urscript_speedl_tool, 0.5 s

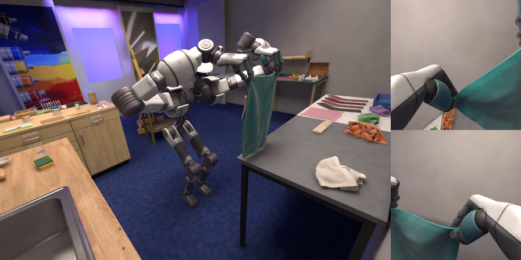R 248 147 883, 53 85 1, 58 -36 -73, 0, tips 22 45 154, 30 65 156, 4 60 155. L 435 149 1042, 35 92 -15, -60 35 72, 0, tips 21 -48 155, 25 -66 155, 6 -62 155. Base. Camera 1407, -3 41 91, 100 8 0

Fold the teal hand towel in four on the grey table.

speedl(in_tool([-0.043, 0.002, 0.038, 0.08, 0.00, -0.05]), a=5) # right
rq_move(255) # right
set_thumb([0.000, 0.000, 0.000]) # right
set_index([0.000, 0.000, 0.000]) # right
set_middle([0.000, 0.000, 0.000]) # right
speedl(in_tool([0.034, -0.003, 0.049, -0.07, 0.00, -0.01]), a=5) # left
rq_move(254) # left
set_thumb([0.000, 0.000, 0.000]) # left
set_index([0.000, 0.000, 0.000]) # left
set_middle([0.000, 0.000, 0.000]) # left
set_base([0.000, 0.000, 0.000])
